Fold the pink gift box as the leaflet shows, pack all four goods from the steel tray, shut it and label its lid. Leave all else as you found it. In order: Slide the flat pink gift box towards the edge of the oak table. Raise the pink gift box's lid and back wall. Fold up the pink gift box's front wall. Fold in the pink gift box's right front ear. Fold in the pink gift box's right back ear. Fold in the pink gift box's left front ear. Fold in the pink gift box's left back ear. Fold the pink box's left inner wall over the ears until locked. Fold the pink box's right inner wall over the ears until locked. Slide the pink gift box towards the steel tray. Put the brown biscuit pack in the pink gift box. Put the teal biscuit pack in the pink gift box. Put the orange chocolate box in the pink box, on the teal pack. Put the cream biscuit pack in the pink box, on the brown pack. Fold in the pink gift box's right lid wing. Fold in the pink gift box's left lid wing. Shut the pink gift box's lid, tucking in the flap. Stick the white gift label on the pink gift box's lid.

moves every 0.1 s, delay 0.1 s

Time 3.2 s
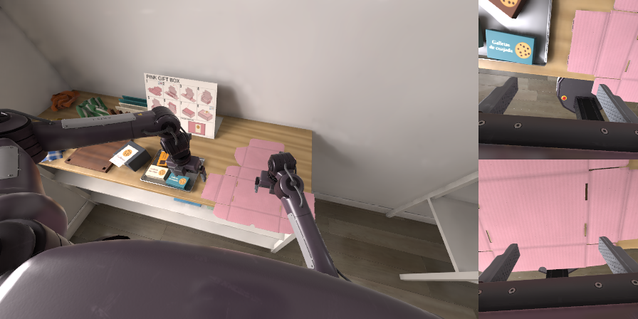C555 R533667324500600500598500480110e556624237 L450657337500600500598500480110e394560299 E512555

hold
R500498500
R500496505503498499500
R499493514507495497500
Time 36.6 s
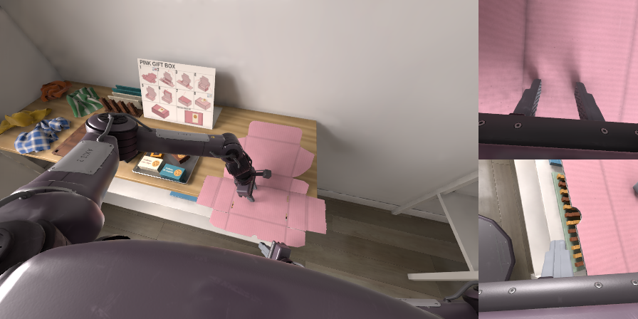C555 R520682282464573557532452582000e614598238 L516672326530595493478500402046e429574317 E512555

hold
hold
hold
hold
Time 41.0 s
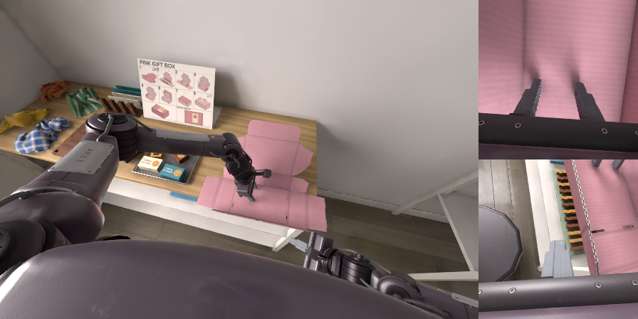C555 R552667279453576545531467589000e631562219 L516672326530595494479500402046e428574317 E512555

R508500499
hold
hold
hold
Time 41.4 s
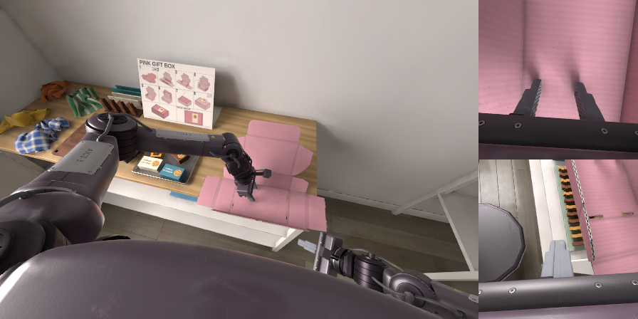C555 R554667279452576544531468589000e631561218 L516672326530595494479500402046e429574317 E512555

R499500500
hold
R498501500
hold
R499500500
hold
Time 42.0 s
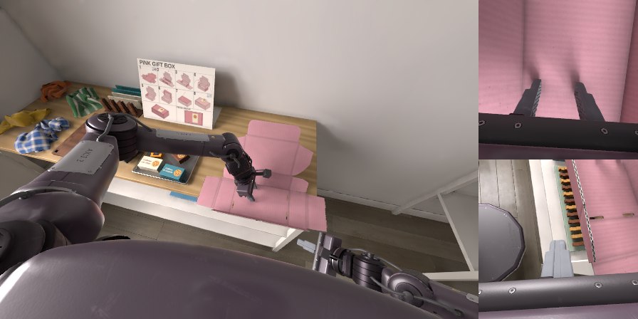C555 R554667279452576544531468589000e631561218 L516672326530595494479500402046e428574317 E512555

hold
R506502512500499500500
R512505524500498500500
R512502529
R508496529500499500500
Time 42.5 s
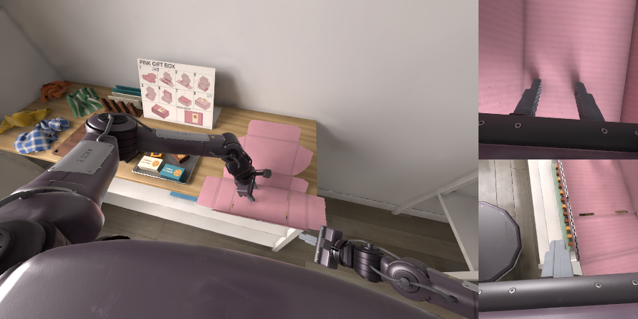C555 R558669288451576543529468590000e631563221 L515672326530595494479500402046e428574317 E512555

R501492529e500503515
R494489529
R485490527
R478493522499500500500
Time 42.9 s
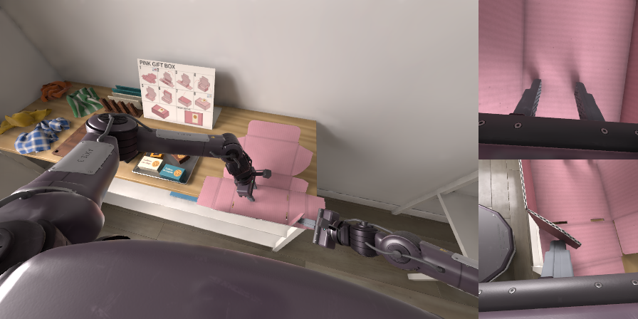C555 R555665300451576543529468590000e631565228 L515672326530595494479500402046e429574317 E512555

R473497516494499499500
R470502510490498498500
R470505501493498498500
R472505494497499499500
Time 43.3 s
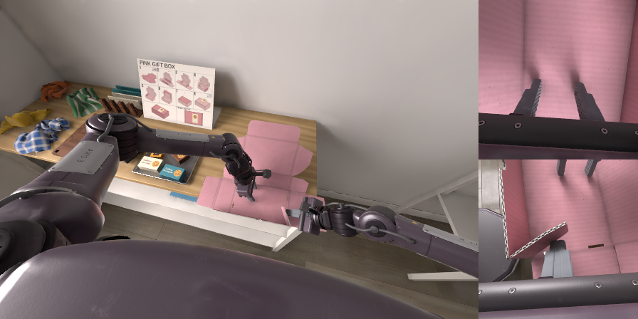C555 R543666304452581534526476594000e628571240 L516672326530595494479500402046e429574316 E512555

R477506488e495509511
R483506488e497506507
R491503493
hold
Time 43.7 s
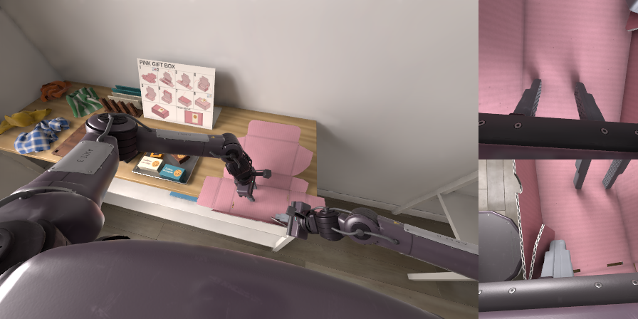C555 R536668300452581533526477594000e626574243 L516672326530595494479500402046e429574317 E512555

hold
hold
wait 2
R500500499
hold
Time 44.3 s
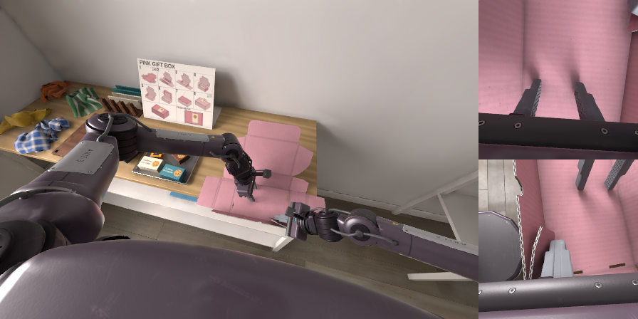C555 R536668300452581533526477594000e626574243 L516672326530595494479500402046e429574317 E512555

hold
hold
R513495506
R527490512501500500500
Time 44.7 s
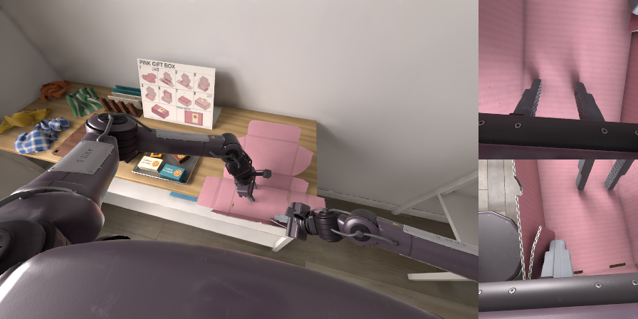C555 R537668300452581533526477594000e627573242 L516672326530595494479500402046e429574317 E512555

R535491508505501501500
R537494501508502502500
R539497505502500502500
R539500515494498502500
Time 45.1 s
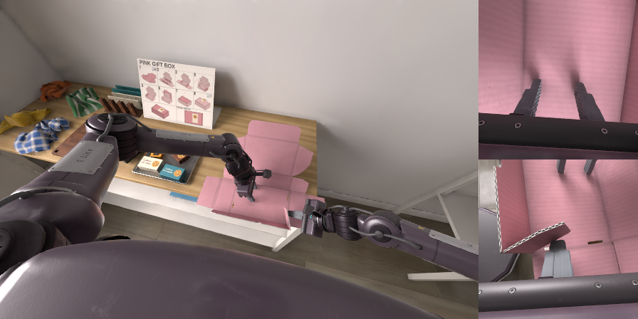C555 R552664303451578539527472592000e630566232 L515672326530595494479500402046e428574317 E512555

R539500525489496503500
R539500528486495503500
R539500528485495502500e493502538
R535499529486496502500e490500544
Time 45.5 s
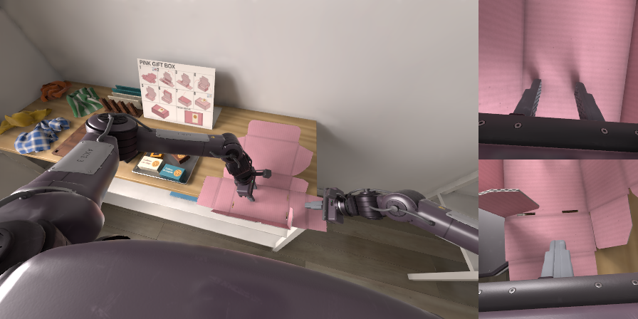C555 R570665314446581522523489597000e629566242 L516672326530595494479500402046e428574317 E512555

R524499534491498502500e486505543
R511500539497499502500e484508539
R505502541500499502500e481508540
R501502539501500502500e480508538
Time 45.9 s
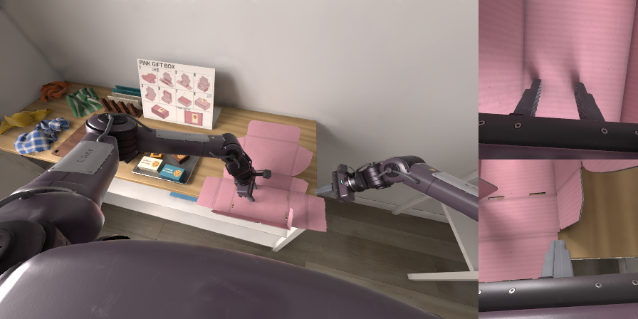C555 R579664330442581511519500598000e622568259 L515672326530595494479500402046e428574317 E512555

R486506523501501504500
R472510504502500505500
R471508490502500505500
R476503484501501504500
